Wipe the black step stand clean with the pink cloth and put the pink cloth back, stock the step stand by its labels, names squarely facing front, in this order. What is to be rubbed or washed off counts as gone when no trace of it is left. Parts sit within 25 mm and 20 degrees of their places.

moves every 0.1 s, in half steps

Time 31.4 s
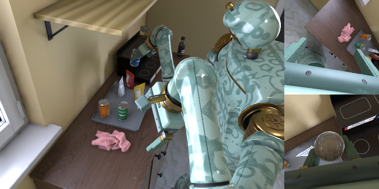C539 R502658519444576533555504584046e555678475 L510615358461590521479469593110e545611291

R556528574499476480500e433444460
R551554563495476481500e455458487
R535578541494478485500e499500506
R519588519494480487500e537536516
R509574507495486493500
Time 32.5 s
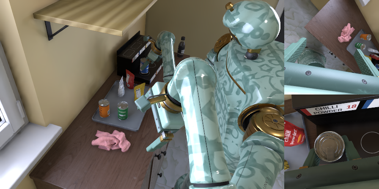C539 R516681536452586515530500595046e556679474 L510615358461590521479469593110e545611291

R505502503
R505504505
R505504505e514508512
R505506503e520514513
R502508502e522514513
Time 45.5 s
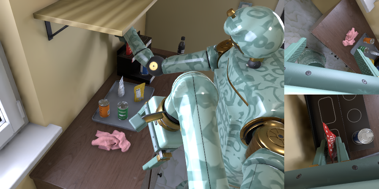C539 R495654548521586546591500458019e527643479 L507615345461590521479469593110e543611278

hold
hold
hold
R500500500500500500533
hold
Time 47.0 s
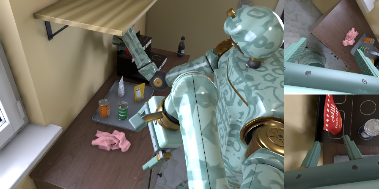C539 R489657536500583556598511485052e532656469 L507615345461590521479469593110e543611278

R490504473509462505500
R490504473509464505500
R489504471509464505500
R491506471511464502500
R493506471511464502500
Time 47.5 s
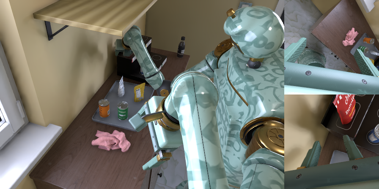C539 R486658527474576559596514524052e540667467 L507615344461590521479469593110e543611278

R495506470509462503500
R497504468509462503500
R499504468508464501500
R499506468508464501500
R501506469508462501500
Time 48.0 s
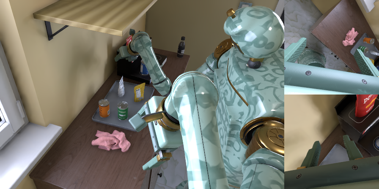C539 R485660518453571552581511557052e549676467 L507615344461590521479469593110e543611278

R503506469508462499500
R505506467508462499500
R507508467508462499500
R509508468506462497500
R509506468506464497500
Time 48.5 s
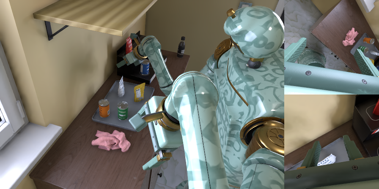C539 R487661510439569539559505581052e558682468 L507615344461590521479469593110e543611278

R511506468506462497500
R513508468505462495500
R515506469505462495500
R517508469503462493500
R518508471503462493500
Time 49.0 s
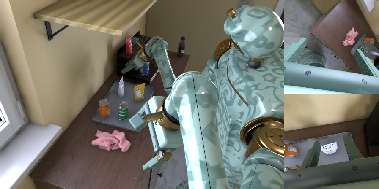C539 R491664500431571517523498597052e562684468 L507615344461590521479469593110e543611278

R518508471503462493500
R520506471501462494500e500500498
R522506472501462494500e510502525
R524506474501464492500e528506562
R526508474499464492500e543502592
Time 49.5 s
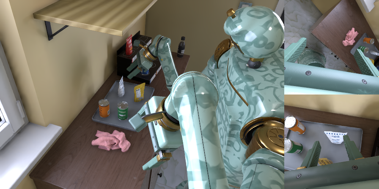C539 R496666492434575495488496599052e565685473 L507615344461590521479469593110e543611278

R526508474499462492500e552494607
R526506476496462490500e552484607
R528506475496462490500e548476598
R530506475497462492500e544474584
R529506477495462497500e536480559
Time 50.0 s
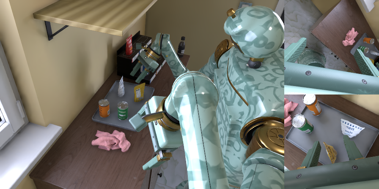C539 R504668485445579472454499589052e578681499 L507615344461590521479469593110e543611278

R527504479496464499500
R523504482498472500500
R518502485498480500500
R511502490
R504500497
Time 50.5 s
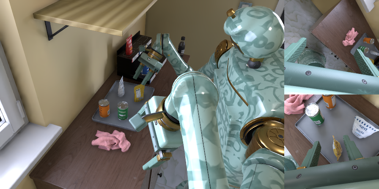C539 R509669482452579461437500578052e583680503 L507615344461590521479469593110e543611278

R500500500500500500500
hold
R500506502502500500481
R503530508505500495500
R506556509508500489500e512518476
R507572507512502486500e513522466
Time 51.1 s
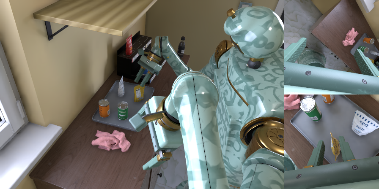C539 R509673483454581463437500578033e584682501 L507615344461590521479469593110e543611278

R505570505512502488500e512522462
R503552506507502491500e507518467
R502530502503500495500
R502514500
hold
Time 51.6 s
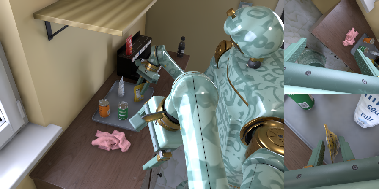C539 R509688484461587469438500578033e586686493 L507615345461590521479469593110e543611278

hold
R500498502500500500497
hold
R500498500500500500497
R502498498500500500497
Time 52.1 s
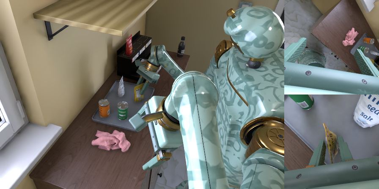C539 R509687484461587469438500578029e586686493 L507615344461590521479469593110e543611278

R502500500500500500497
R502500500500500500497
R500500500500500500497
R500498500500500500497
R500498500500500500497
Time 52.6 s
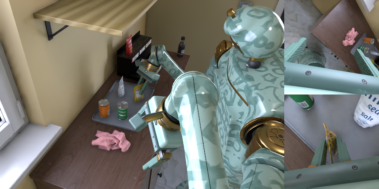C539 R510688484461587469438500578023e586686493 L507615344461590521479469593110e543611278

hold
R502500500500500500497
R502500500500500500497
R500500500500500500497
R500498500500500500497
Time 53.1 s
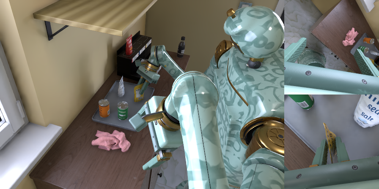C539 R510688484461587469438500578020e586686493 L507615344461590521479469593110e543611278

R500498500500502500497
R502484502500508500497
R502464502500516500497
R501448508500524500497
R501440516500532502497e499460567
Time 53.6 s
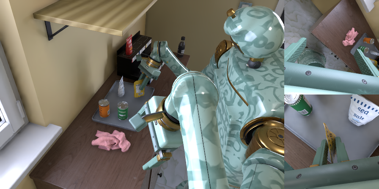C539 R510679485457587475450500587019e586682500 L507615344461590521479469593110e543611278

R502440524500536502497e501452573
R505444532500538500500e502450566
R508448537498538500497
R509452545498538500500
R510460551500536500500
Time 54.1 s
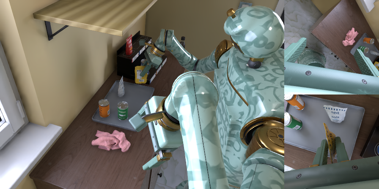C539 R511665495451587492484500599019e587669518 L507615344461590521479469593110e543611278

R511464555500536500500
R513470557500538500500e517464532
R515474558500538500500e519468527
R516478562500536500497e520468525
R516480564500536500500e522468523
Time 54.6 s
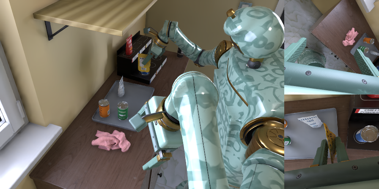C539 R514659509451587507515500599019e592658527 L507615344461590521479469593110e543611278

R514480563500538500500e519470519
R514482563502538500500
R514484563502538500500
R512484563500538500500
R512482563500538500500
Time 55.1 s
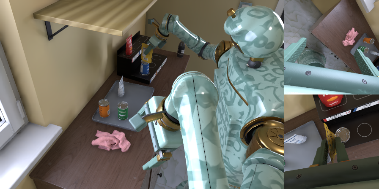C539 R518654528457587526552500586018e597650532 L507615345461590521479469593110e543611278

R510482563500536500500e506472513
R508482564500536500500e500472512
R508484564502538500500
R506484562502538500500
R506482562500536500500
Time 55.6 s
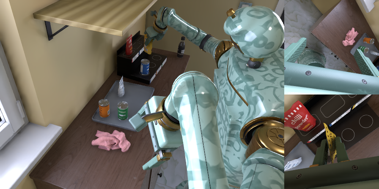C539 R520650544467587538576500565018e598640536 L507615345461590521479469593110e543611278

R504482562500536500500
R502482561500538500500e490454512
R500482561500538500500e490446512
R497482559502536500500e487442510
R497482559502536502500e483450507
